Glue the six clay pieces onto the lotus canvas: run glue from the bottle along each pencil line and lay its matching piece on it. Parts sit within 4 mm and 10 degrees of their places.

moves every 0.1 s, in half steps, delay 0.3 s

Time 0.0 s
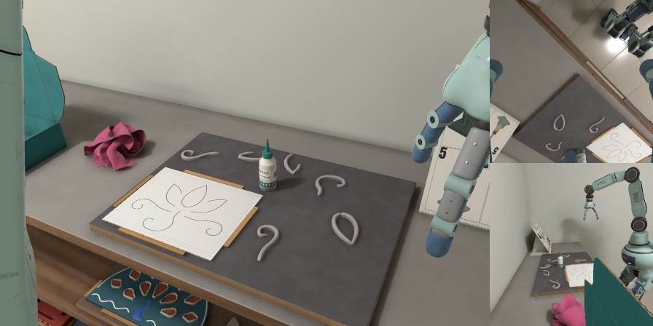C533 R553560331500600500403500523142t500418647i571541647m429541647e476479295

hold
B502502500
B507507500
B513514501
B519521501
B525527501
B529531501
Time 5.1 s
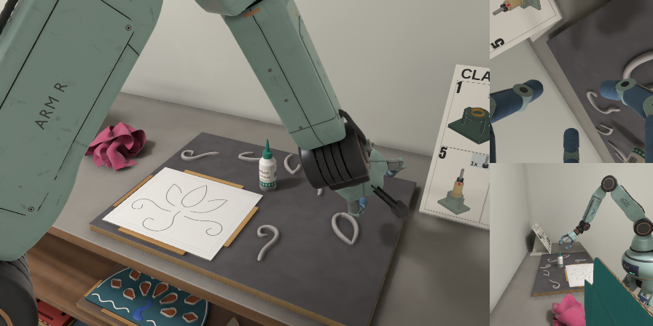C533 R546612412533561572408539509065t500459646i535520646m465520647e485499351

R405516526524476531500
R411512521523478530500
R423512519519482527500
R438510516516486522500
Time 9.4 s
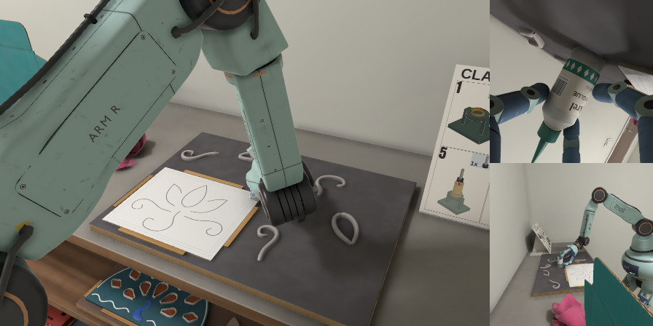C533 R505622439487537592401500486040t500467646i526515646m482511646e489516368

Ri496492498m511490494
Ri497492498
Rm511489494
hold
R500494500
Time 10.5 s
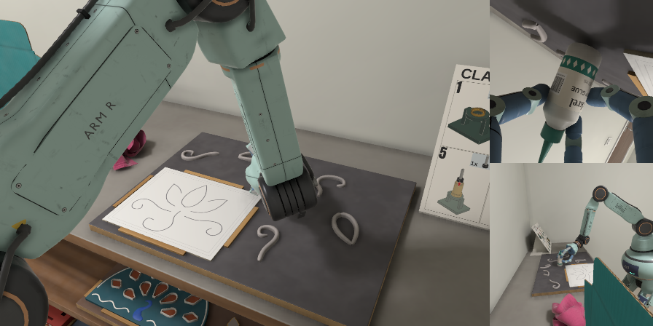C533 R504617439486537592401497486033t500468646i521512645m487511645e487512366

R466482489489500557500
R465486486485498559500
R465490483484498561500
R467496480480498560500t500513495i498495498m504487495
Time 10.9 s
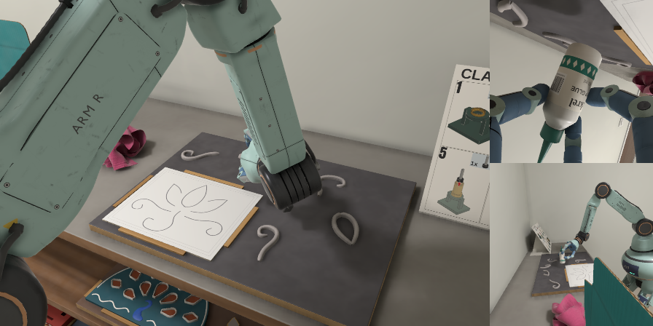C533 R500611438477535591405471487033t500468647i521512645m486510645e486509364

R467498477477498560500
R467498477475496559500
R468502476474496558500
R469504474470496555500
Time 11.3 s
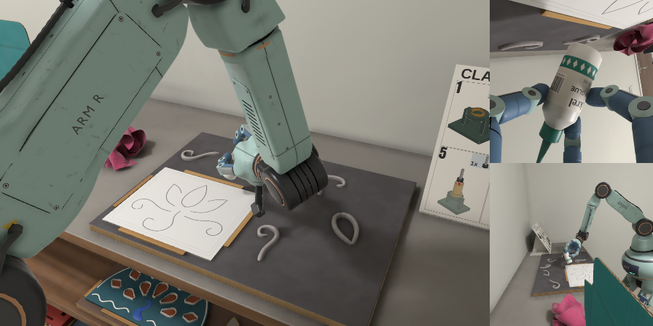C533 R491609434461532586428431493033t500467647i521512645m486510645e487509363

R469504471469496554500
R470504470466494552500i499495499
R474506468463494552500
R477506467462494549500
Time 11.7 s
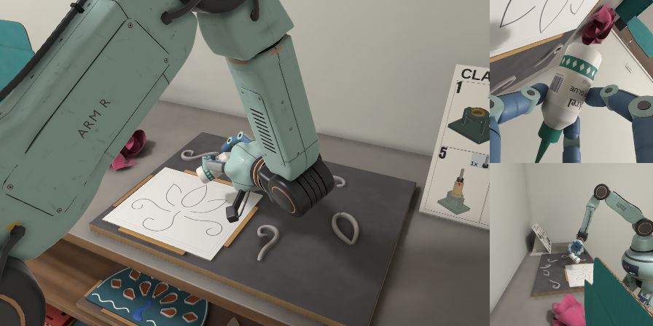C533 R484609428445528579465407509033t500467646i521511644m485509645e489511363

R475508466461492548500
R474510465459492547500
R476512462455492546500
R481514463456490542500
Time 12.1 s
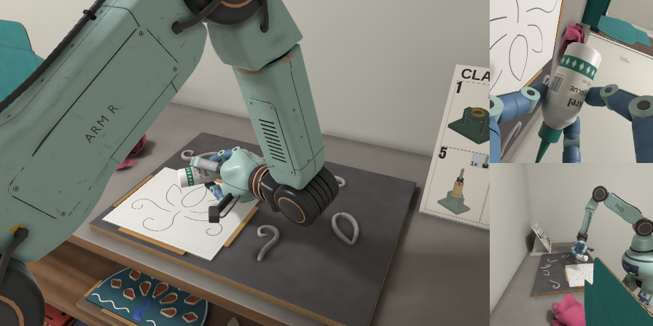C533 R477610420430524568505407537033t500467646i521511644m486509645e492515364

R482516464457490540500
R484520468459492534500t500515495i500495499m504489496
R488522473465492526500
R491522478475494519500
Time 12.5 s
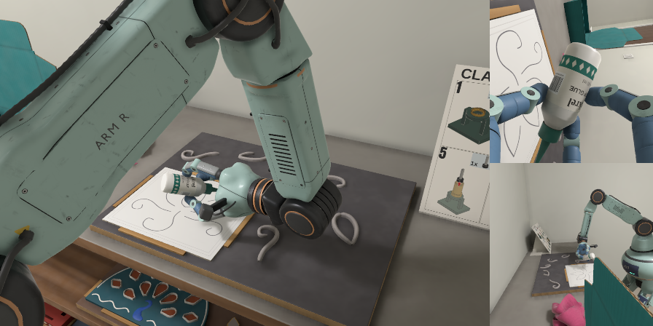C533 R472612413420519557527427562033t500467646i521511644m486509645e495519365

R495522486486496512500
R499516494492498507500
hold
R500502500
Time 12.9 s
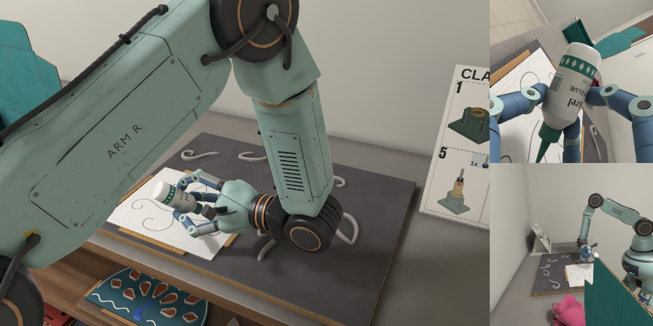C533 R469617406414515548536452580034t500467646i521511644m486509645e498525367

hold
hold
R502504507492502504500
R503510512487502507500
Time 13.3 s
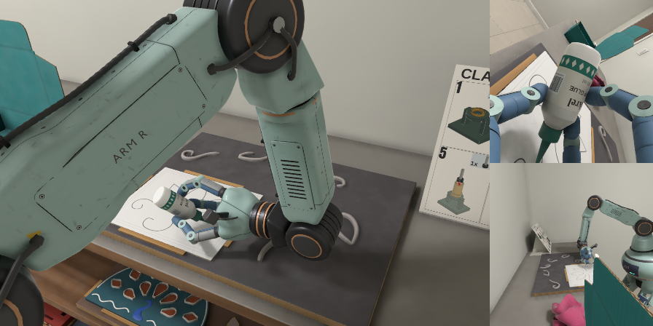C533 R469619405413514547537456582034t500467646i521511644m486509645e500528367

R501516508491502506500
R499516502
R492510494
R486504492
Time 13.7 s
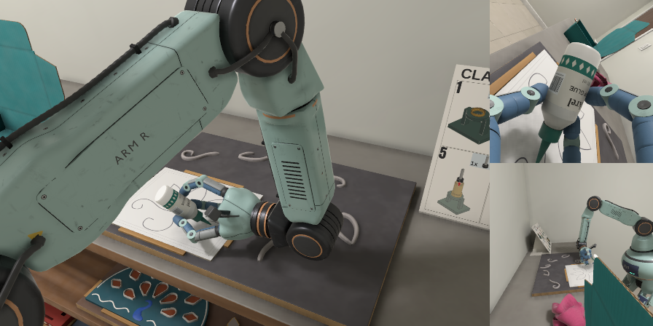C533 R469621407413514547539463584034t500467646i521511644m486509645e500530368

R490500490
R497500488
R504500485
R508500486
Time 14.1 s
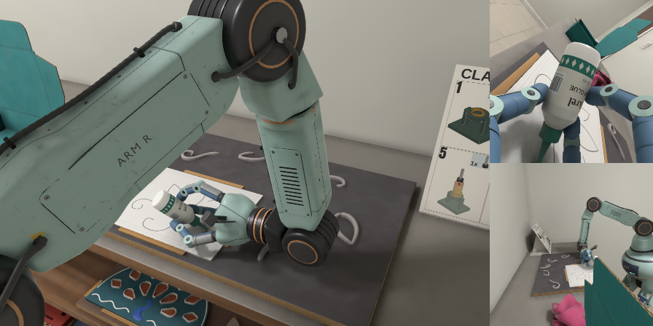C533 R467623406413514547540463584034t500467646i522511644m486509645e500530369

R514500488
R516500492
R517500498
R516500502
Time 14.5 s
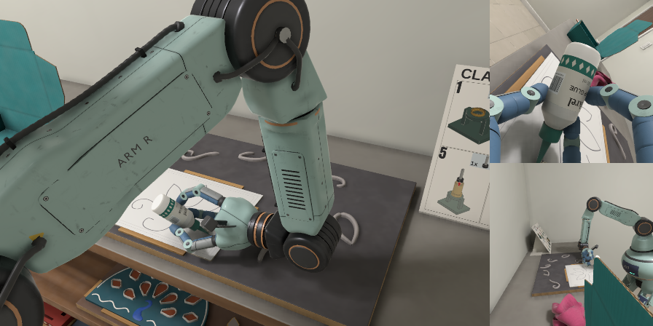C533 R468623403413514547540463584034t500467646i522511644m486509645e501530367

R516500509
R515500514
R511500518
R507500520
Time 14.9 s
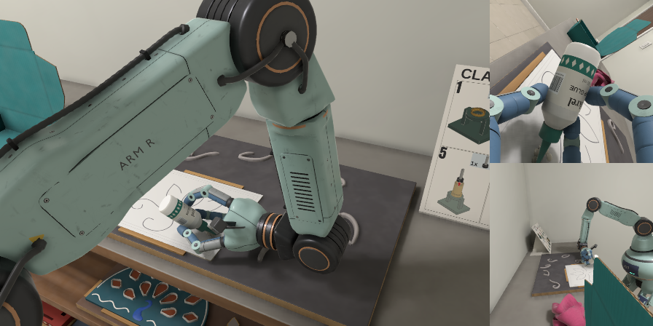C533 R472623403413514547540463584034t500467646i522511644m486509645e503531366

R501500521
R496500522
R489500522
R483500519
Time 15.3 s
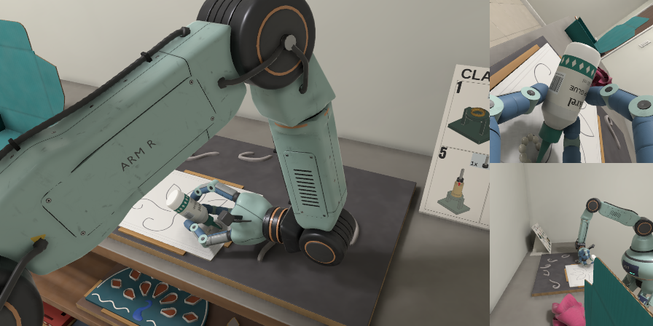C533 R474623407413514547539463584034t500467646i522511644m486509645e502532367

R479500514
R476500512
R474500508
R472500507
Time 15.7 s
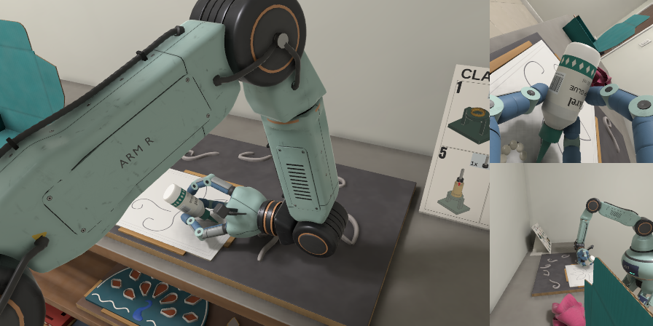C533 R471623411413514547539463584034t500467646i522511644m486509645e500532370

R472500504
R472500504
R472500504
R472498507
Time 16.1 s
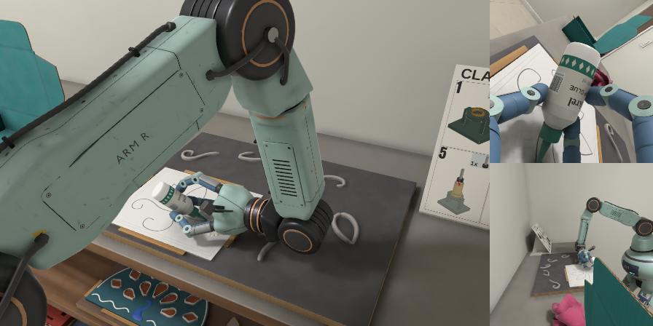C533 R465623413413514547540463584034t500467646i522511644m486509645e498531372

R476498509
R476500512
R475502513
R477500513
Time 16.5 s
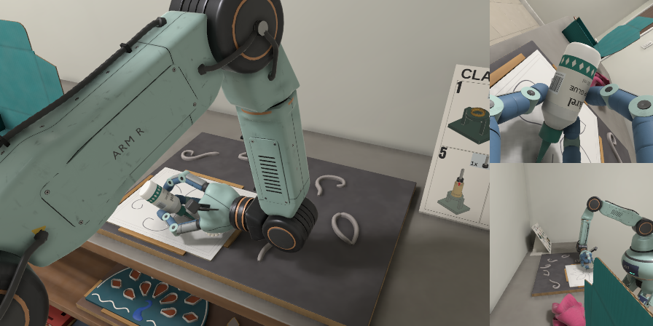C533 R459622414413514547540463584034t500467646i522511644m486509645e495530374

R486490509
R499484504
R513488513
R523496523
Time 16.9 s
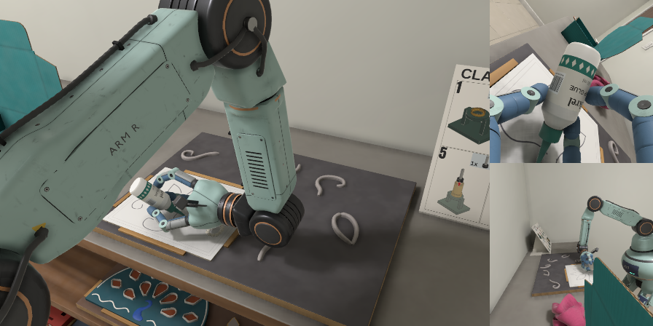C533 R454622417413514547540463584034t500467646i522511644m486509645e491530377

R517508518
R508516506
R512512497
R523504493
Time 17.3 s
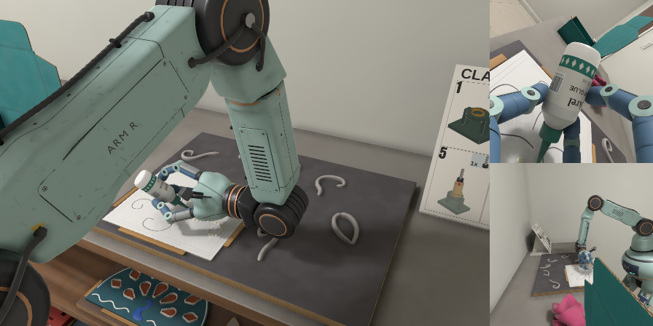C533 R457621420413514547539463584034t500467646i522511644m486509645e491529376

R529500495
R530500497
R529500502
R528500506
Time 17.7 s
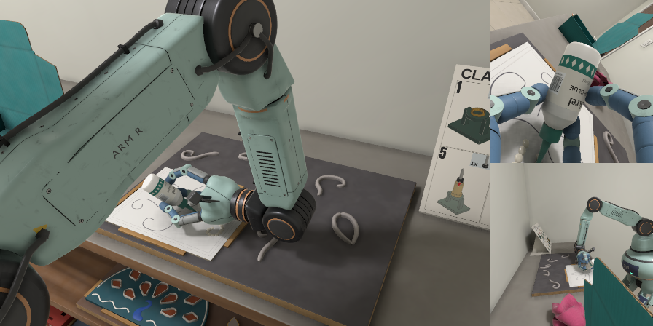C533 R461623420413514547540463584034t500467646i522511644m486509645e493531376

R526500509
R525500514
R522500517
R523500520
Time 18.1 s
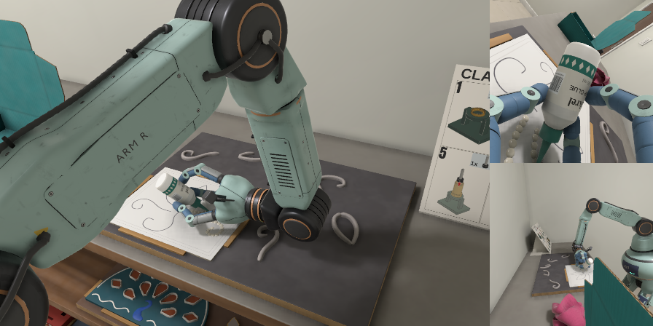C533 R468623421413514547539463584034t500467646i522511644m486509645e496533374

R520500520
R519500522
R516500525
R510500523
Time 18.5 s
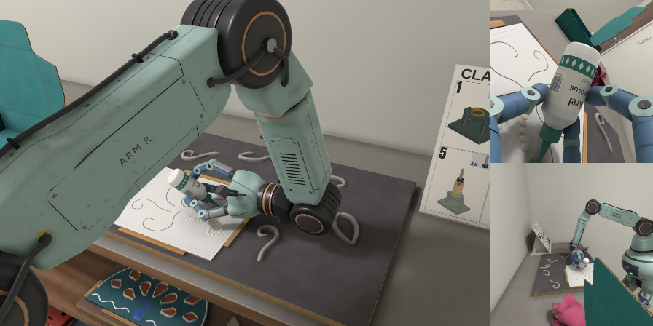C533 R473623425413514547539463584034t500467646i522511644m486509645e497536375

R493500515
R477500507
R468500503
R467500497
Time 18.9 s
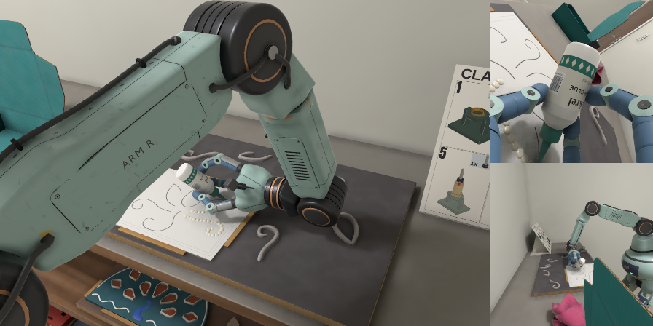C533 R475623429413514547539463584034t500467646i522511644m486509645e497537376

R468500493
R470498490
R482490494
R491484498
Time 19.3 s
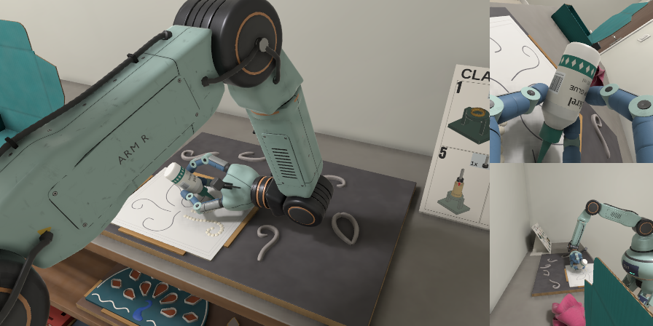C533 R468623429413514547540463584034t500467646i522511644m486509645e495536377

R479486491
R461490485
R449496484
R452504484
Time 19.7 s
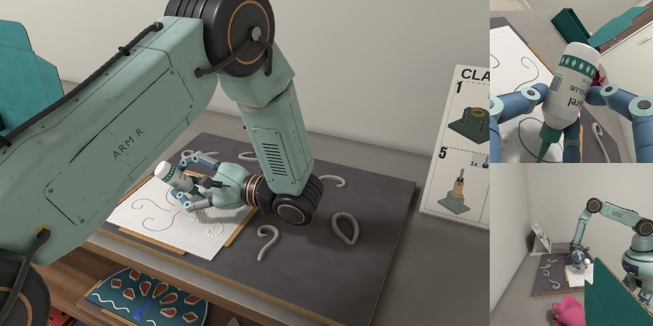C533 R464621428413514547540463584034t500467646i522511644m486509645e492533377

R473506489
hold
hold
hold
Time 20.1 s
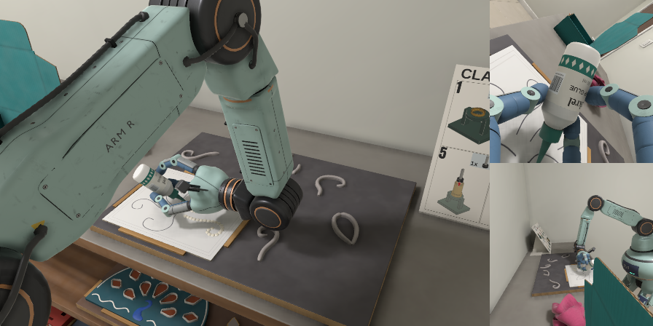C533 R454621424413514547540463584034t500467646i522511644m486509645e488529379

R499508502
R502516501
R513512500499500502500
R524504501
R528500506
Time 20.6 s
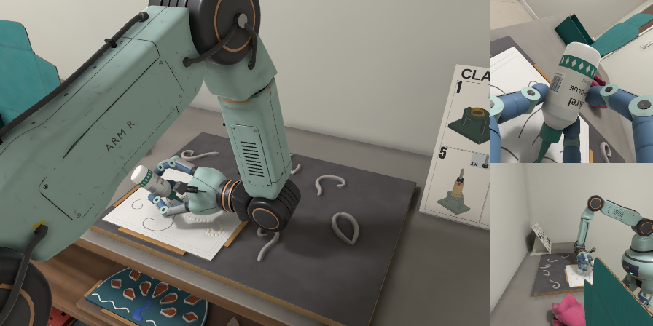C533 R454622424413514547540463584034t500467646i522511644m486509645e489531379

R524500511
R521500519
R519500525
R517500528
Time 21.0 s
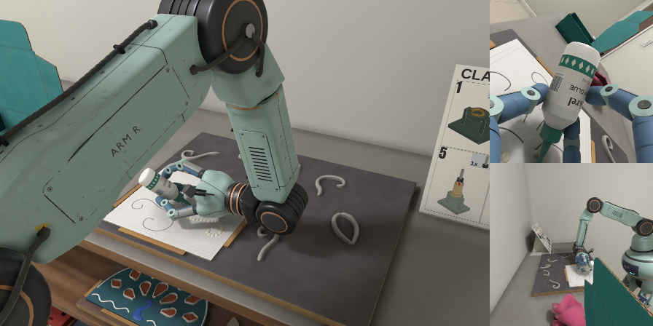C533 R458623425413513547540464584034t500467646i522511644m486509645e491532379

R513500530
R509500532
R506500532
R503500532
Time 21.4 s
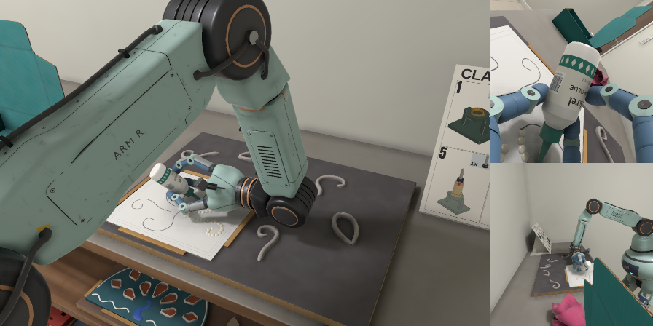C533 R462623430413513547540464584034t500467646i522511644m486509645e491534379

R500500533
R500500533
R498500529
R487500513
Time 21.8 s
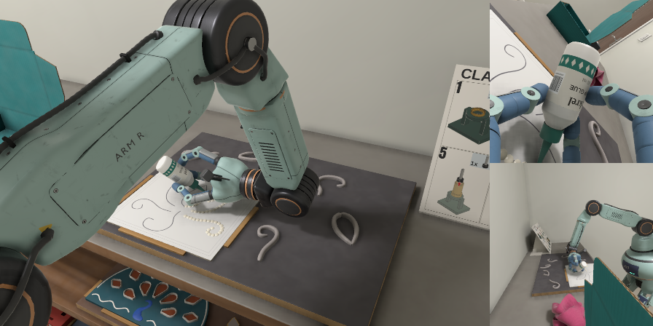C533 R464623437413513547540464584034t500467646i522511644m486509645e491537381

R478500496
R475498486
R477498485
R478500483t500516494i498496499
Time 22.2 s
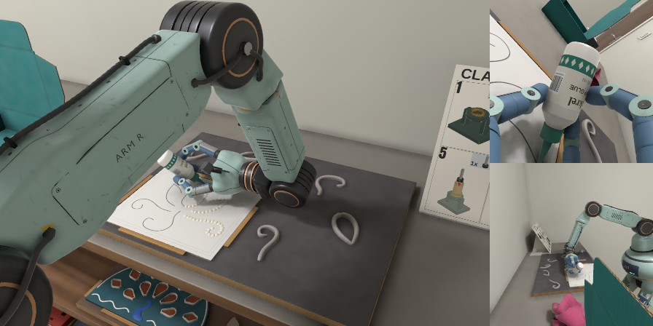C533 R462623442413513547540464584034t500467646i522511644m486509645e488538383

R479500481
R480500480t500514495
R483500477
R485498476
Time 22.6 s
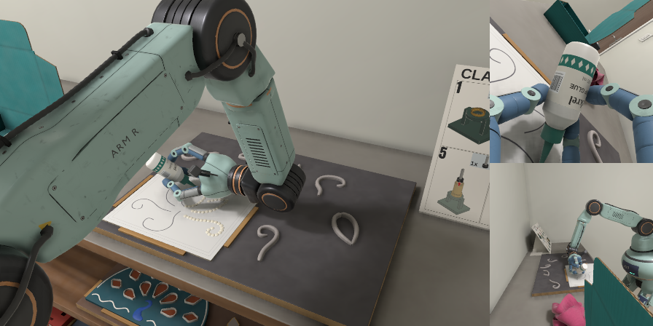C533 R457623438413513547540464584034t500468646i523511645m485508645e487535383

R488498476
R489500474500498500500
R492500474
R498500473
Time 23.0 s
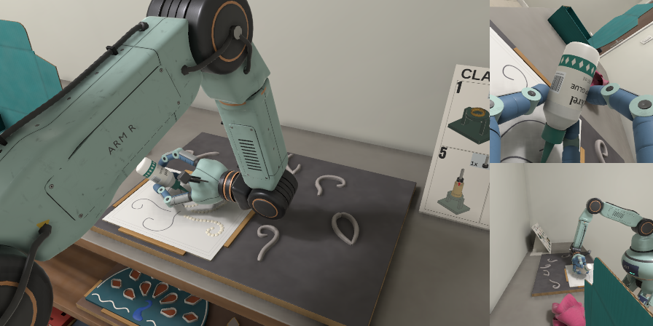C533 R453623434413513547540464584034t500468646i523511645m485508645e486533382

R502500474
R512500474
R515498477
R511490486
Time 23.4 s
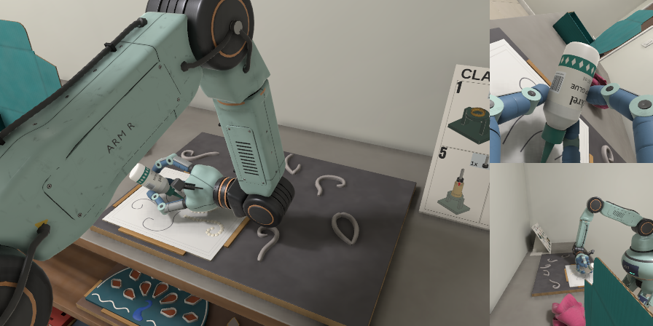C533 R452623428413513547540463584034t500468646i523511645m485508645e487532381

R503484500
R492486524
R485490546
R482498557
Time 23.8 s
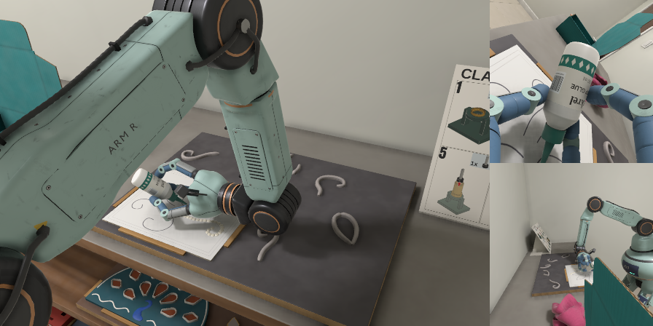C533 R454621424413513547540463584034t500468646i523511645m485508645e489530379

R482506554
R490514533
R496518512
R496510512
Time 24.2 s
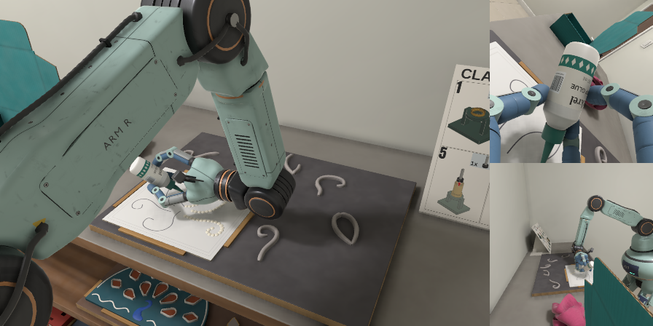C533 R452620432412514546539464585034t500468646i523511645m485508645e485530382

R493504522
R488502526
R485500526
R482498524500502500500
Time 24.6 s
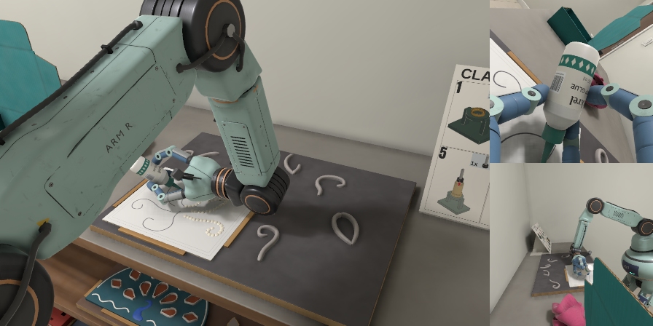C533 R450623438412513546539464585034t500468646i523511645m485508645e483534385

R480500520
R483500502
R488498483
R491498473
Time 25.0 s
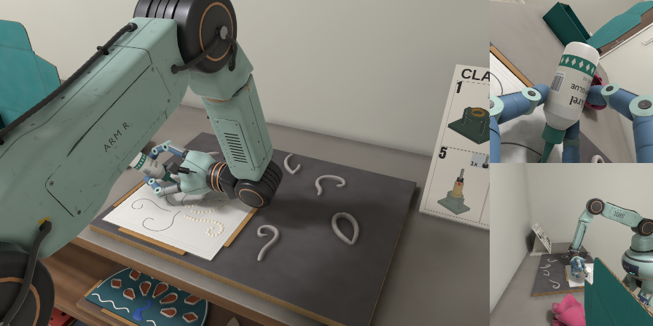C533 R446623444413513547540464584034t500468646i523511645m485508645e480535387

R490500470
R493500470
R496500469
R500500470
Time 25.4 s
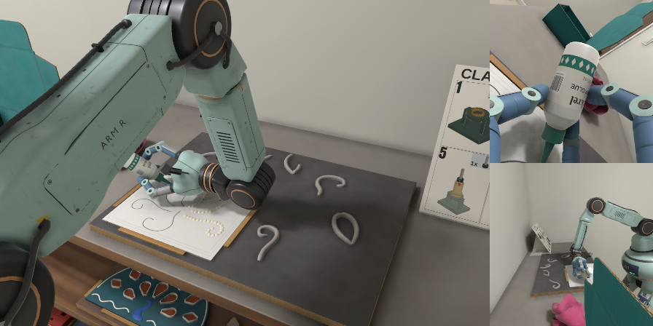C533 R443623440413513547540463584034t500468646i523511645m485508645e480533386

R505498471
R507498470
R511500473
R515500477
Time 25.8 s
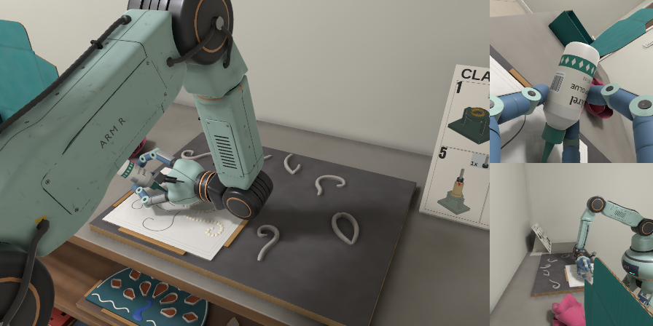C533 R443623434413513547540463584034t500468646i523511645m485508645e481531385

R519500479
R521500479
R522500481
R513492490
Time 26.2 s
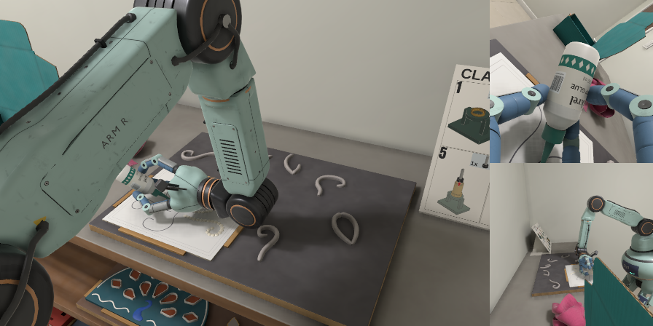C533 R446622428413513547540463584034t500468646i523511645m485508645e484530382

R506486495
R512488484
R519496475
R515498481
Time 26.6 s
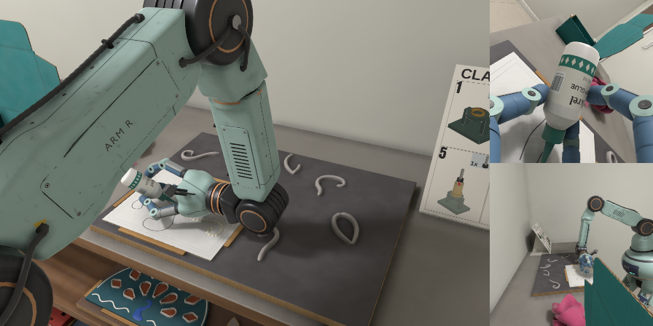C533 R449621425413513547540464584034t500468646i523511645m485508645e486529380

hold
R500500500
hold
R502502501
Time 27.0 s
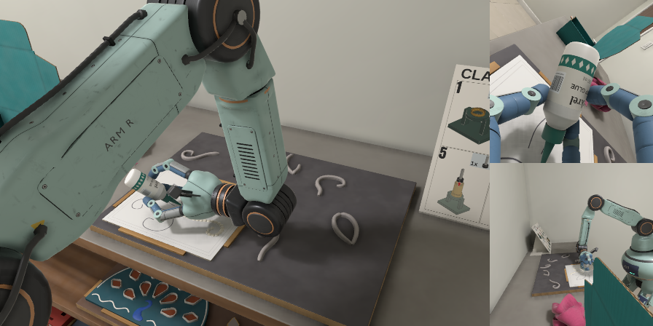C533 R452620421413513547540463584034t500468646i523511645m485508645e488528378

R503506512
R505510524
R503514520
R501516508
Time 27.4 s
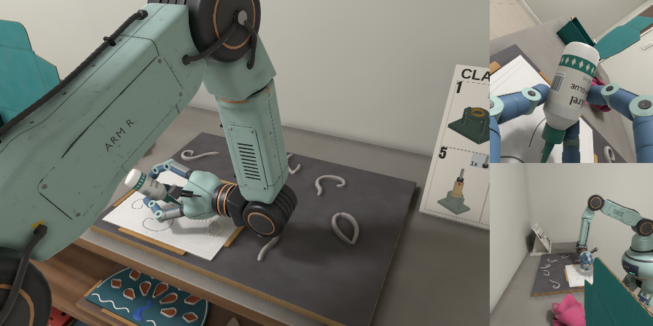C533 R452621421413513547540464584034t500468646i523511645m485508645e488529379

R493510510
R487504520
R489500527
R495500526t500515495i497494499m504490496
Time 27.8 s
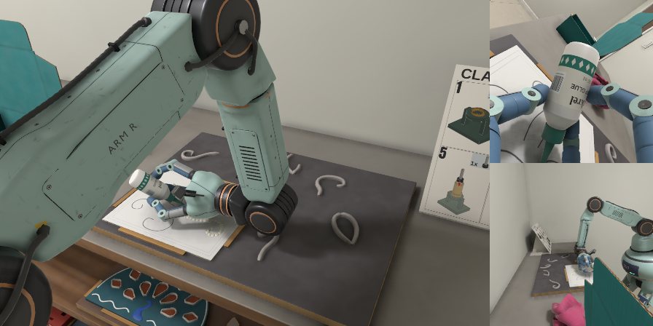C533 R453623425413513547540464584034t500468646i523511645m485508645e488532380

R503500525
R508500529
R513500530
R517500528
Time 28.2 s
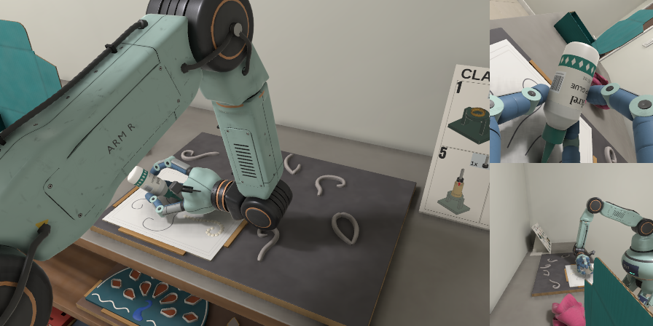C533 R451624430413513547540464584034t500468646i523511645m485508645e486533383

R521500526
R522500524
R524500521
R524500518
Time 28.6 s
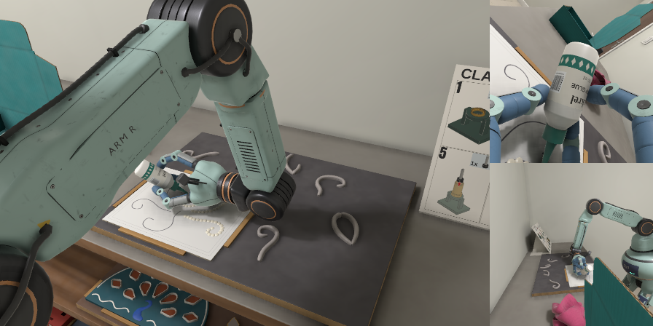C533 R454624436413513547540464584034t500468646i523511646m485508645e486536384

R522500514
R517498511
R509492504
R498486499
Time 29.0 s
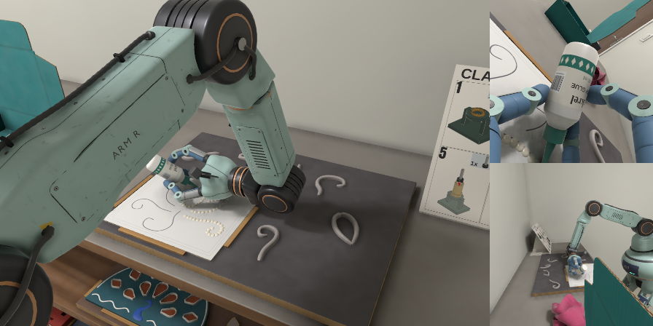C533 R459624441413513547539464584034t500468646i523511646m485508645e488538384

R478484489
R457488480
R447498474
R451506475
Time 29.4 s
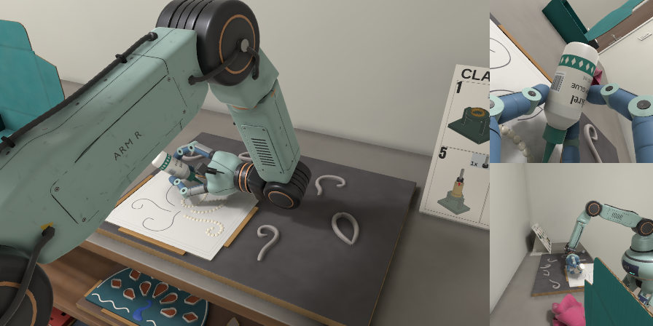C533 R460622441413513547540464584034t500468646i523511646m485508645e487536383

R471514485
R490516497
R494512511
R492504524
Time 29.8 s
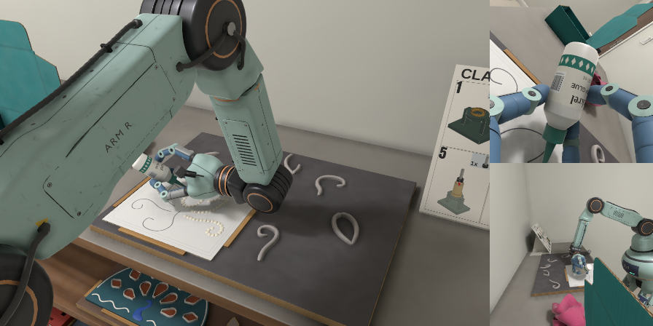C533 R451622437413513547540464584034t500468646i523511646m485508645e484533384

R488500529t500514495i496494497
R485500526
R482500524
R481498518
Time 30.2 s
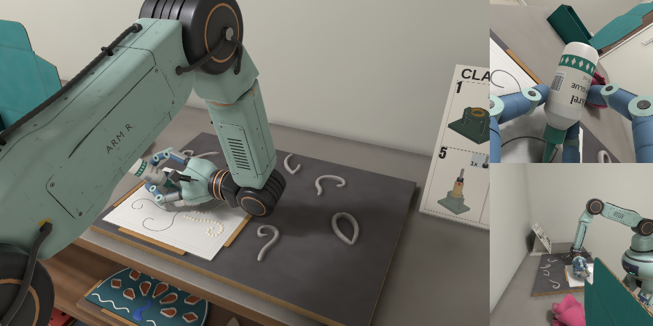C533 R448624440413513547540464584034t500468646i523511646m485508645e482535386

R484498501
R485500483
R488500473
R492500471
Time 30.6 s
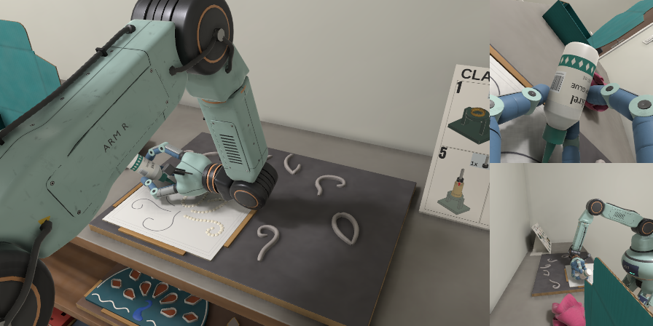C533 R444624444413513547540464584034t500468646i523511645m485508645e479535388

R496500469
R496500469500498500500
R500500470
R503498472
